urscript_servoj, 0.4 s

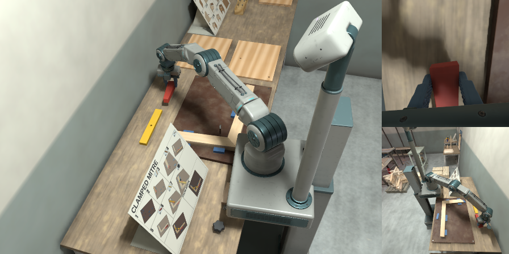R joints 48 74 8 45 -15 58 -128, 558 -518 62, -1 -12 -99, -100 0 1, 40. Torso joints 615. Base. Camera 95 906 1346, 17 -65 -74, -98 -20 -5
servoj([0.8300, 1.2893, 0.1459, 0.7794, -0.2691, 1.0119, -2.2313])
rq_move(162)
set_torso([0.615])
set_base([0.000, 0.000, 0.0000])

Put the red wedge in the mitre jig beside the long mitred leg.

servoj([0.8322, 1.2709, 0.1455, 0.7973, -0.2680, 1.0128, -2.2268])
rq_move(254)
set_base([0.000, 0.000, 0.0004])
